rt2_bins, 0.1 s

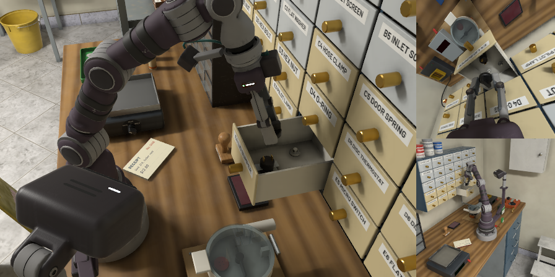R 274 -146 358, 33 -15 -93, 41 91 0, 27. Camera 93 -521 708, 18 71 -68, 97 -24 0

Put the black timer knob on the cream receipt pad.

0 122 139 128 129 133 132 254
